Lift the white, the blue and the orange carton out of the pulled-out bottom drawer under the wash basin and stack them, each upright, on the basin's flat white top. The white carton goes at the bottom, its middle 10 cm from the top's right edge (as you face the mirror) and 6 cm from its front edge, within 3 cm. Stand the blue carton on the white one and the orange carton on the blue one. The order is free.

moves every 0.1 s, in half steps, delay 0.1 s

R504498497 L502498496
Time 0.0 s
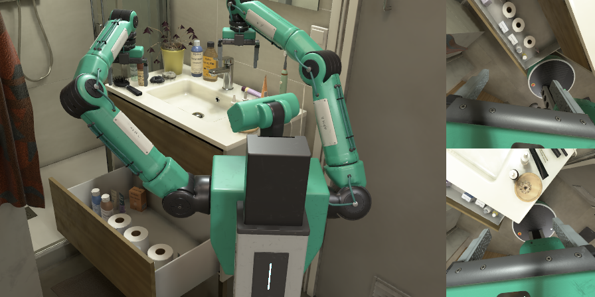C527 R516630659500600500600500497110e574608593 L423644644500600500600500497110e408619557

R509502496 L504504493
R517508493 L506514485
R536516491e549488501 L508530468500502500500
R556528491e584488507 L511550447498504499500
R573538488e606492512 L512566434498506499500
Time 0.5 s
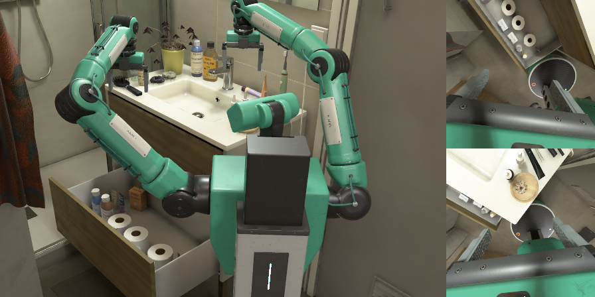C527 R523634657500600500600500497110e585605593 L424651637500600499600500496110e404623551

R583546487e621502519 L511574427498506499500
R587544480e626512522 L508578423500506500500
R588538469e619514505 L507578420500506500500
R582526450e610514492 L503574420501506498500e460574439
R573512432e600512480 L499572419501508498500e480558425
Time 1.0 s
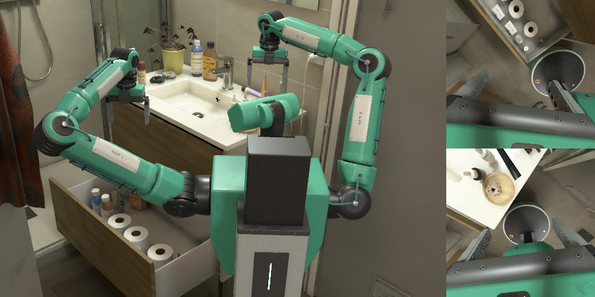C527 R546645650499600501600501497110e618607594 L425673617501600499599499490110e391642534

R571506424e591512468 L492572419503508499500e493556413
R569504423e589520472 L485570420504508497500e508550401
R567504427 L475572426506512496500e515558397
R568506434e576524470 L464574434507514495500e517572401
R554502447e562524480 L456580446507516495500
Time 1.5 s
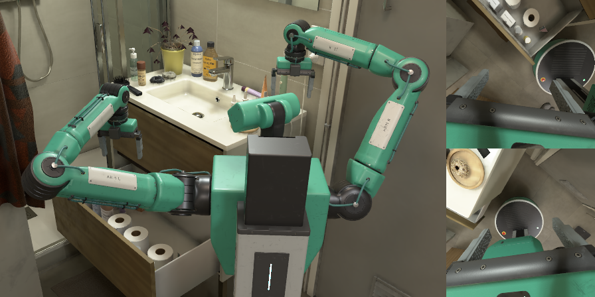C527 R565647630499600501600501497110e643612584 L419694596505600505598496480110e393660507

R537500467e538516488 L455586461506518496495
R520500483 L455594479503520499500
L459600492502520501493
L467600508500518500500
L474600520499518502496
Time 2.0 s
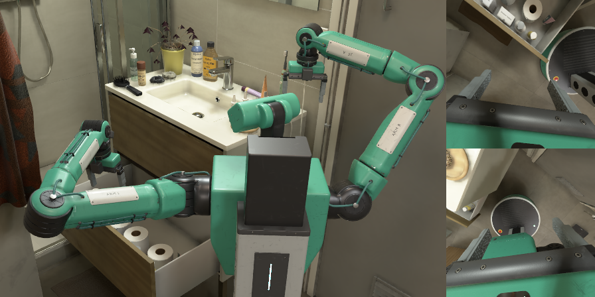C527 R569647626500600501600500497110e649615583 L408720592509599507592494462102e395672497

R503498499 L484600535501516503500e470514541
L498594548501512503500e459516558
L510586559501510503500e453514579
L522578567e450518589
L532570573501502503500e450528600
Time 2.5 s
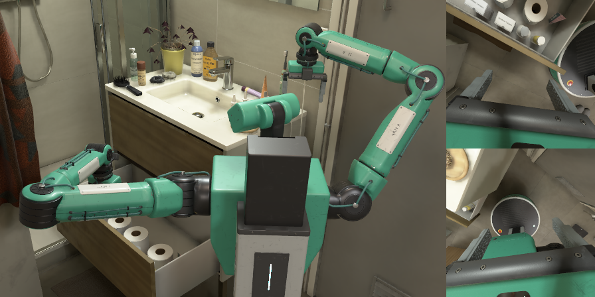C527 R569647626500600500600500497110e648615583 L408746607509599506588495452098e383676514

L539564577501502503500
L540564579499502502500
L538560578496502503500
L538564576493504505500
L533566571490506511500
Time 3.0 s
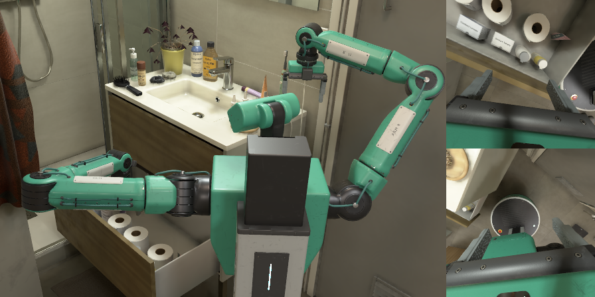C527 R570647626500600500600500497110e649615582 L418764629506600502586496450098e374689547

L524572566485510512500
L513576558480514517500
L499580545477518519500
L490580533476518521500
L483580520477518522500e528552582
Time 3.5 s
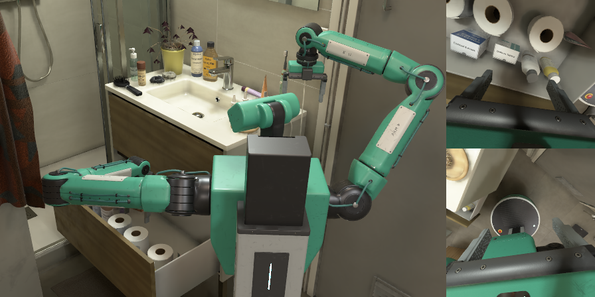C527 R570647626500600500600500497110e649615582 L420786644489598482580498439098e377708578

L478582516479520523500
L477580510480518521500
L478578504484516519500
L482574500488512514500
L487570500493508510500
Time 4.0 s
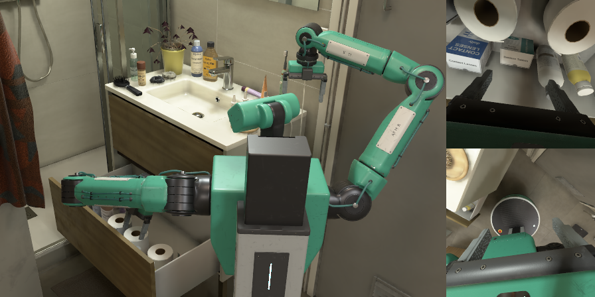C527 R570647626500600500600500497110e648615582 L415809647469590469570499428098e385720593

L492556498496504507500
L495536497
L499520497
hold
L501498498500502500500
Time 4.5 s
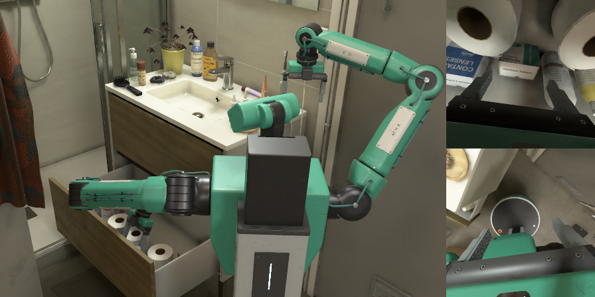C527 R570647626500600500600500497110e648615582 L413818646466588468568500427098e387725596

hold
hold
hold
hold
R505498496 L503494499
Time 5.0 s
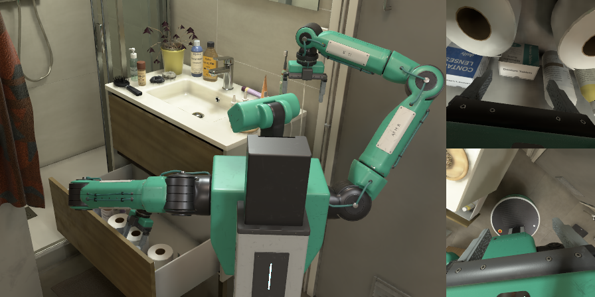C527 R570647626500600500600500497110e648615582 L413818646466588468568500426098e387725596

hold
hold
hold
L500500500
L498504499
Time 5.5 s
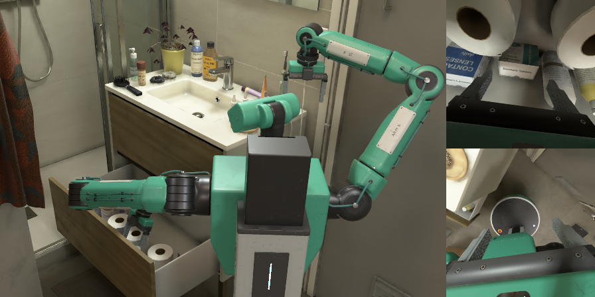C527 R570647626500600500600500497110e649615582 L413818646466588468568500426098e387725596

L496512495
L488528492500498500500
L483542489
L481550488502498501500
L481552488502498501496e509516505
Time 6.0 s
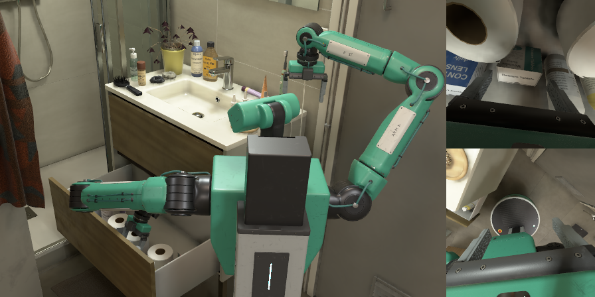C527 R570647626500600500600500497110e649615582 L410827644466588468569500427098e388728595

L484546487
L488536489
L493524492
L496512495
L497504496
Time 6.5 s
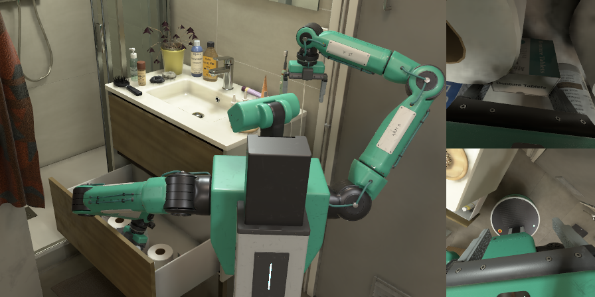C527 R570647626500600500600500497110e649615582 L407837642466588468569500428094e390731596

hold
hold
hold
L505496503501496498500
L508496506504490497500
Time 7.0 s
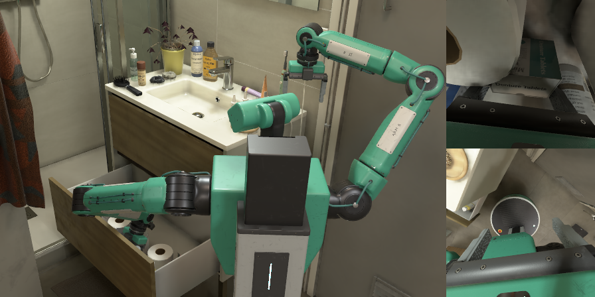C527 R570647626500600500600500497110e649615582 L407837642467589467570500429094e390731596

L510498507504488497500
L510498507504490497500
L506498505501494498500
hold
hold
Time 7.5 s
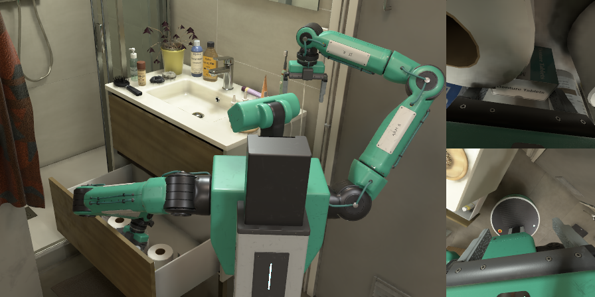C527 R570647626500600500600500497110e649615582 L409837644471590467575500434094e390732596

L501496498502500501497
hold
L501498498500500500497
hold
L500498500500500500497
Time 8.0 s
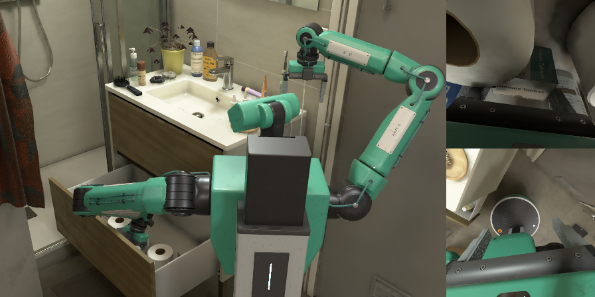C527 R570647626500600500600500497110e649615582 L409837644471590467575500434089e390732596

hold
L500498500500500500497
hold
L501498498500500500497
hold
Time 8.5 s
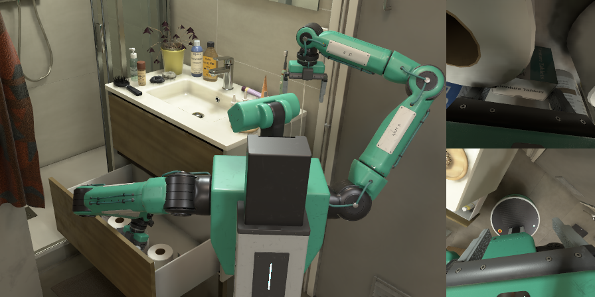C527 R570647626500600500600500497110e649615582 L409837644471590467575500434089e390732596

hold
L499490497
L497478496
L496456498
L496434498500498500500
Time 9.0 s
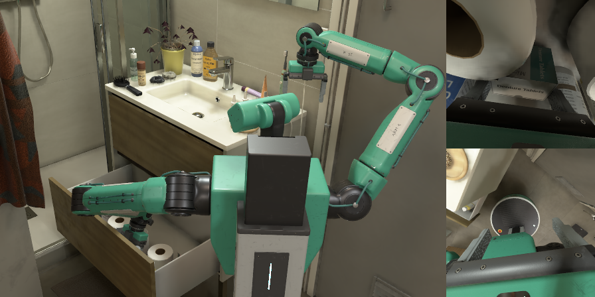C527 R570647626500600500600500497110e649615582 L408832643471590467575500434089e388729594

L496410500500494500500
L496396500500492500500
L495390502500490500500
L497388501500486500500e481452484
L504388502500484500500
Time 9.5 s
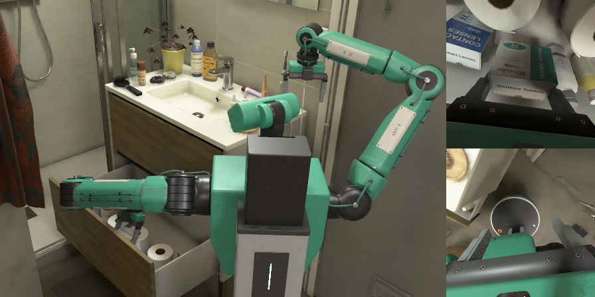C527 R570647626500600500600500497110e649615582 L407805644474590465581500441089e382716588

L508390502499482502500
L513388500499480502500
L521390499500478500500
L530392498498478499500
L540394496498476499500
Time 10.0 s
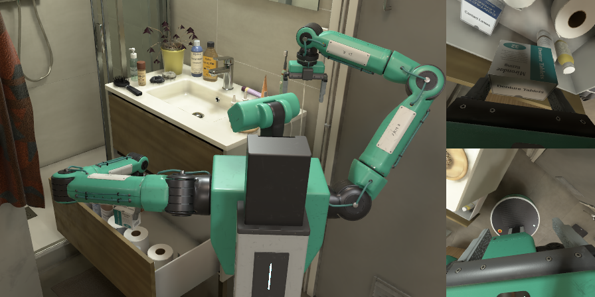C527 R570647626500600500600500497110e649615582 L411775643481590461590500457089e379708584

L547398495500472500500
L553402493500472500500
L563404492500472500500e505482521
L567408492498470499500e505466525
L569410493498470499500e506454528
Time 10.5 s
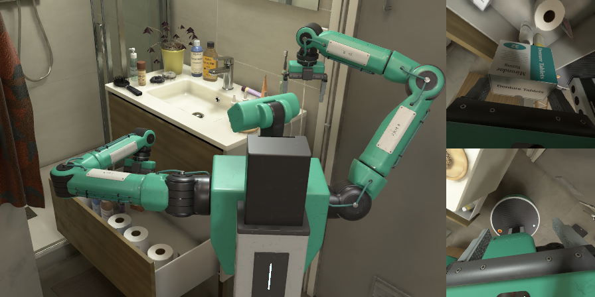C527 R570647626500600500600500497110e649615582 L426749642492590457598500482089e379702588

L570412491500470500500e508454529
Re499500502 L570412491500472500500e510458528
L570410491498472499500e512462529
L565406491498472499500e513458527
L559402490498472499500e514458525
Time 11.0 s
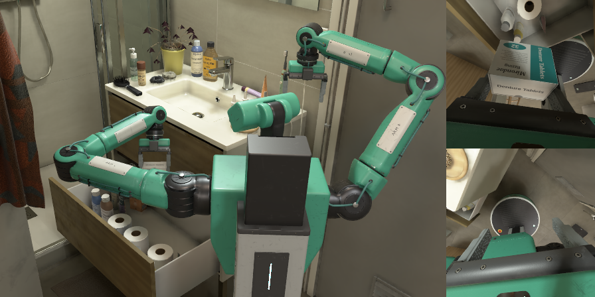C527 R570647626500600500600500497110e649614582 L445724639504590457600500509089e382690595

L553400489500474500500e514454521
L548398489500476500500e515450519
L543396491501478498500e515446514
L540394492499480497500e518442514
L541396494498482499500e523436516
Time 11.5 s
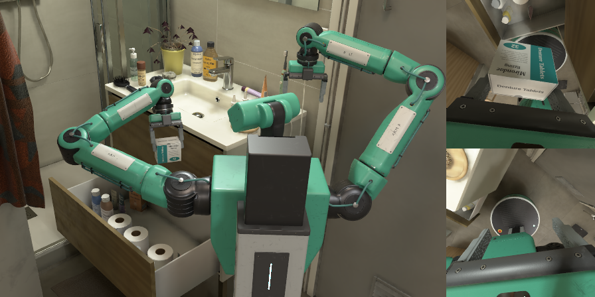C527 R570647626500600500600500497110e649614582 L457697637514590459595500530089e386676599

L546398499500482500500e528436519
L555404506500484500500e536440530
L567416514500486500500e544446541
L581436526500488500500e555446551
L592460536500490500500e563454557
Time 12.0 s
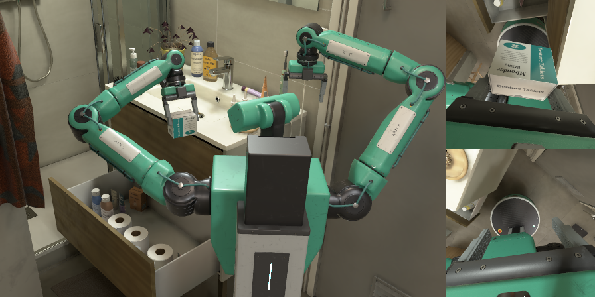C527 R570647626500600500600500497110e649614582 L474673640519590461590500544089e397660608

L597484543500494500500e568462560
L597504548500496500500
L591520547
L578532545501498498500
L552532534
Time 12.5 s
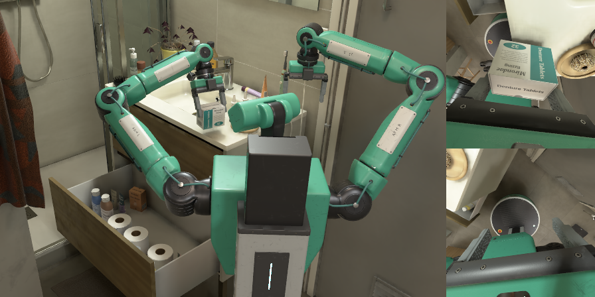C527 R570647626500600500600500497110e649615582 L499675653520590461588501547089e415654624

L526526520
L510514507
hold
hold
hold
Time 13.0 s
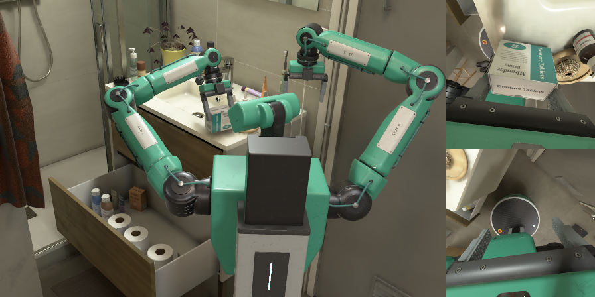C527 R570647626500600500600500497110e649615582 L502678656521590461588500548089e417655626

hold
hold
L499500497
hold
hold
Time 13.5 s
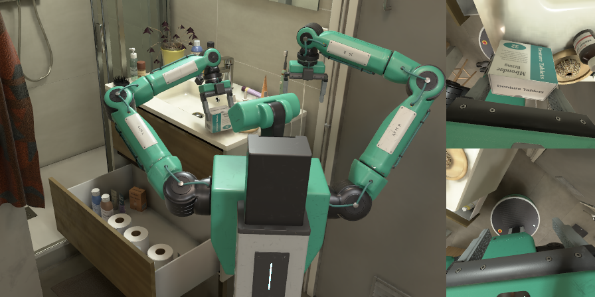C527 R570647626500600500600500497110e649615582 L502679656521590461588500547089e417655626

L499498497
hold
hold
L496500498
L494502499
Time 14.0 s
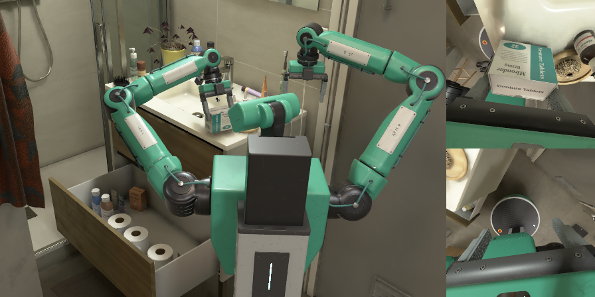C527 R570647626500600500600500497110e649615582 L502679656521590461588500547089e417655626

L491504500
L491504500
L496504500
L498504499
L501504498
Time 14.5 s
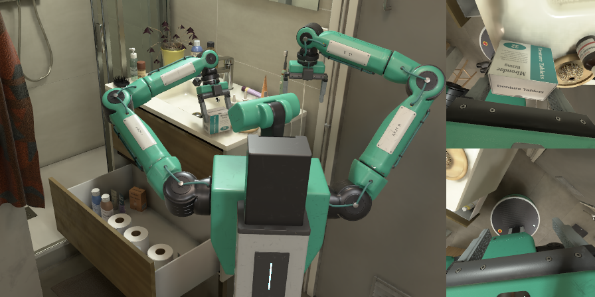C527 R570647626500600500600500497110e649615582 L500680656521590461588500548089e415656626

L501504498
L501504498
L501504498
L501498498
hold
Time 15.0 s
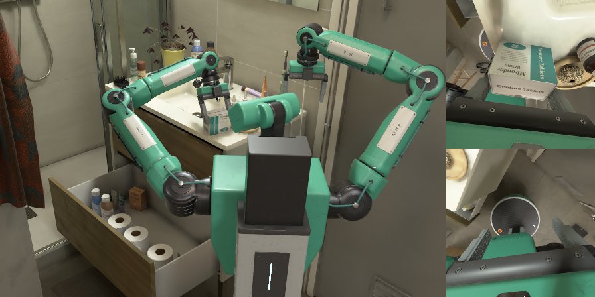C527 R570647626500600500600500497110e649615582 L500681656521590461588500548089e415657626

hold
hold
hold
hold
L499498497500500500522
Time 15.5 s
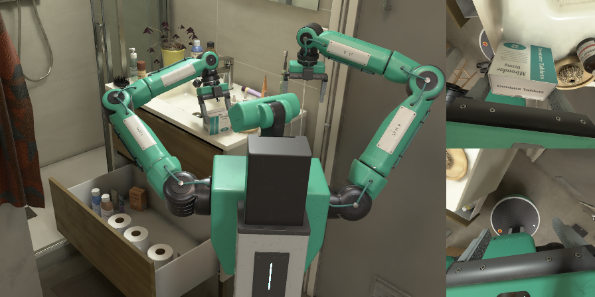C527 R570647626500600500600500497110e649615582 L500681656521590461588500548089e415657626

L500498496
hold
L501498498
hold
hold
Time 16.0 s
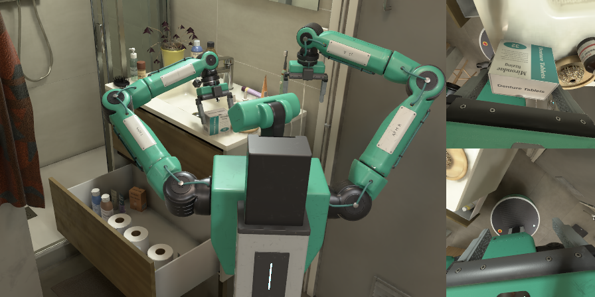C527 R570647626500600500600500497110e649615582 L500681656521590461588500548110e415657626

hold
L502494496
L503484495
L504468493
L505452491
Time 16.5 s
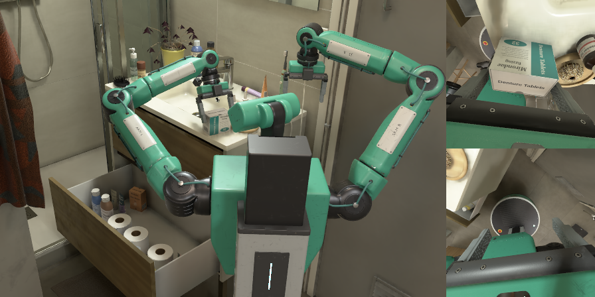C527 R570647626500600500600500497110e649615582 L501678655521590461588500547110e416655626

L500442491502498501500
L492438489502496501500
L468450492504490502500
L433466499508482506500e462488460
L406480503510474507500e444498447
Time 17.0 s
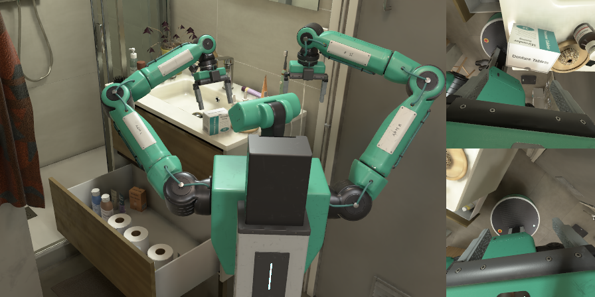C527 R570647626500600500600500497110e649615582 L493665654522592466584500555110e413650620

L394490504512472508496e439510444
L391504507511470510500
L391514507512470511500
L395530507511468513500
L400544507511468514497
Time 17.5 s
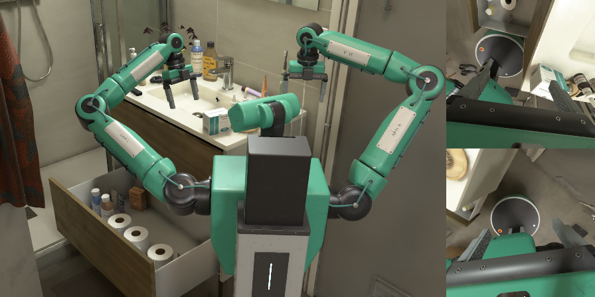C527 R570647626500600500600500497110e649615582 L464667656521596483565500576106e396657605

L408560509510470516500e453538451
L418572507510470516497e457542453
L427580505510470516500e463544458
L436588507508472515500e468542461
L443594506506472514500
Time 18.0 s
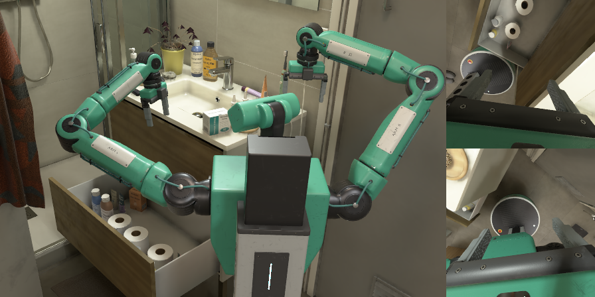C527 R570647626500600500600500497110e649615582 L441688659510599496540500592100e385668592

L448594505504472513500
L450596506504472513500
L452596507504472513500
L453598507503470513500
L453596507503470513500e490526484
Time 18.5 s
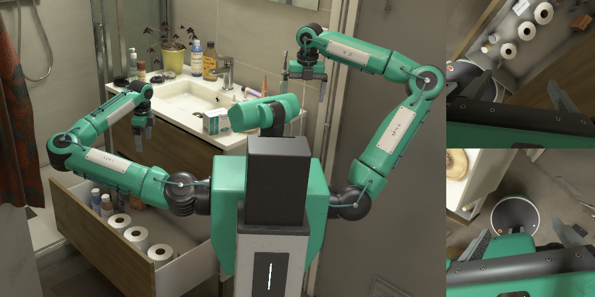C527 R570647626500600500600500497110e649615582 L427716661498600500513500599100e379680585

L453596507503468513500e493522487
L453596507501466512500e495522493
L453598507498468512500e497522501
L453598507500468513500e501516507
L456596507500468513500
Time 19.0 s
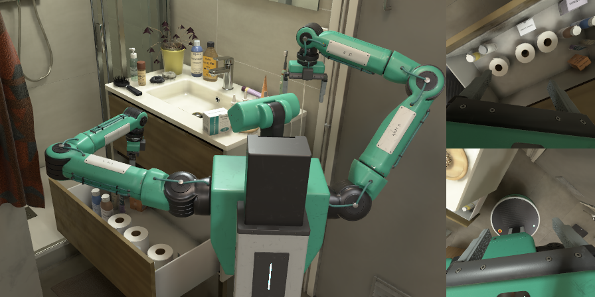C527 R570647626500600500600500497110e649615582 L414744664487599498482500598100e378686583

L454594506497468514500
L453596505494468515500
L453596503494470515500
L455594499494472517500e515512541
L454594497493474519500e517510545
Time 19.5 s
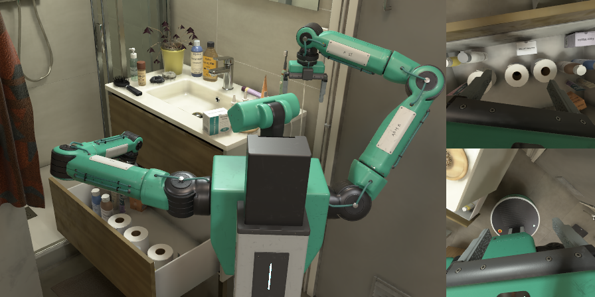C527 R570647626500600500600500497110e649615582 L401771666475596486453500588100e381690591

L453594496492476520500e521526551
L455594495490480520500e522540549
L456594493489482517500
L459588492490484515500
L468570492492490512500
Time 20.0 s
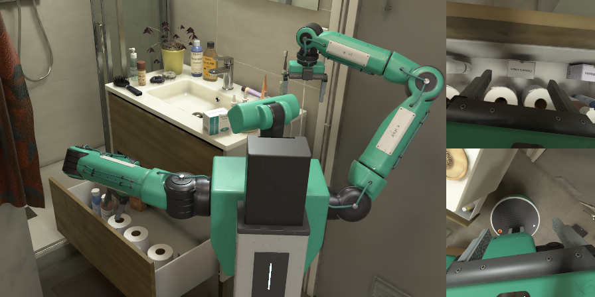C527 R570647626500600500600500497110e649615582 L388798665464589471437500577100e387699605

L479548496496494507500
L489524499498498504500
L496506498
hold
hold
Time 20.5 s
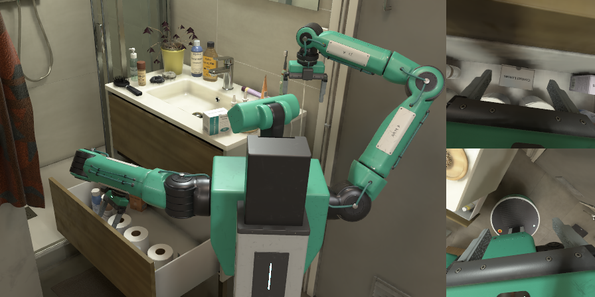C527 R570647626500600500600500497110e649615582 L385805664462586467435500576100e389703608

hold
hold
hold
L503496499
hold
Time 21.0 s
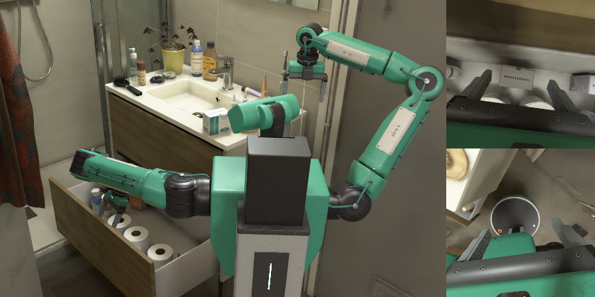C527 R570647626500600500600500497110e649615582 L385805664462586468435500576100e389703608

L502496501
hold
hold
L500506496
L499516493
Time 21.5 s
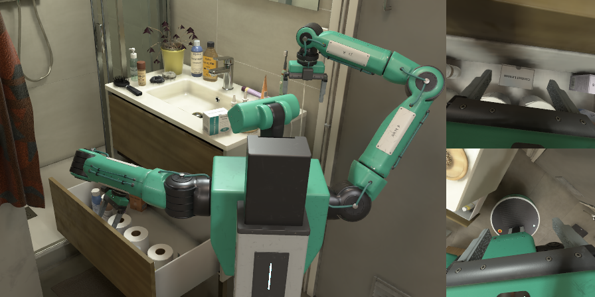C527 R570647626500600500600500497110e649615582 L385806664462587468435500576100e389703608

L497534489e510512512
L496550487500498500500e510528507
L494560486e508546502
L492564485500500500497e510546503
L493554487e513528509
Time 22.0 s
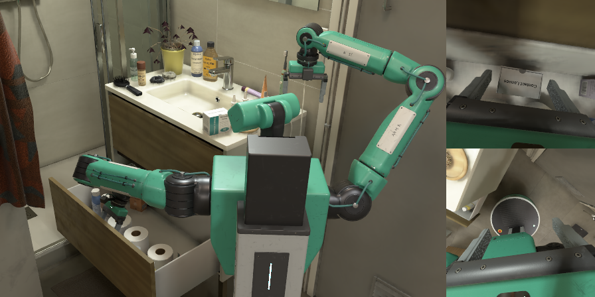C527 R570647626500600500600500497110e649615582 L384820661462586467434500575098e392712610

L492542489502500501497
L495526493
L497514496501500498497
L500504500
L501500498500500500497
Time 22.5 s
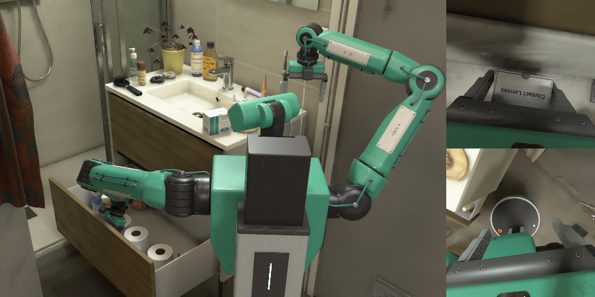C527 R570647626500600500600500497110e649615582 L382828660463587467434500575092e393715611

hold
L501496498500500500497
hold
L500498500502500501497
hold
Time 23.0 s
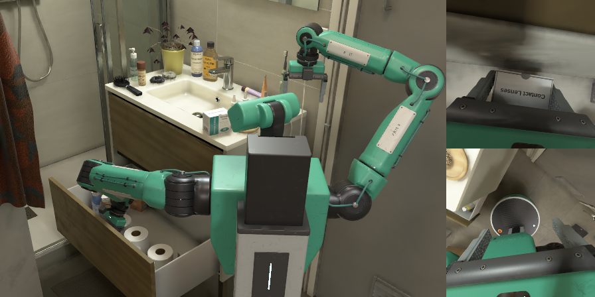C527 R570647626500600500600500497110e649615582 L382828660462587467434500575083e393715611

L501496498500500500497
L501496498
L500496500500500500497
hold
L503496499500500500497
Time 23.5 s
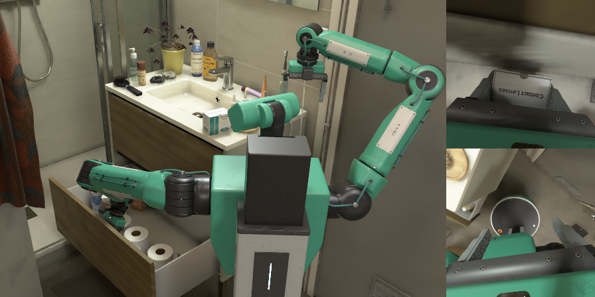C527 R570647626500600500600500497110e649615582 L382828659463587467434500575079e393715611

hold
hold
L500498500500500500497
hold
hold
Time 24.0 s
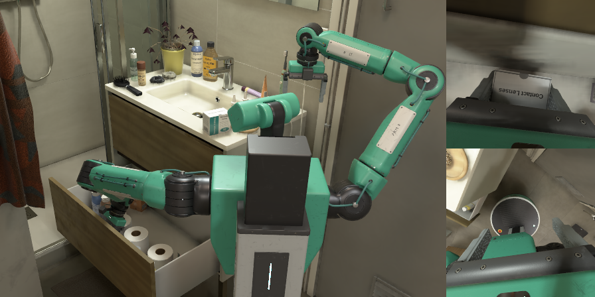C527 R570647626500600500600500497110e649615582 L382828660463587467434500575079e393716611

L501488498
L501476498
L501456498
L504438500
L515416501500504500500
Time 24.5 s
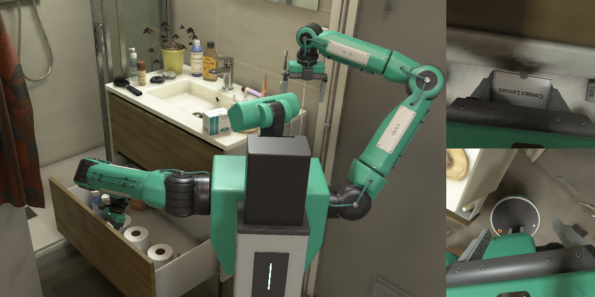C527 R570647626500600500600500497110e649615582 L382819659463587467434500575079e390711608

L529400501500506500500e477450475
L538396501499508502500e481454479
L542398501499512502500e484458478
L546400501500514500500e489464483
L549400501500516500500e489466483
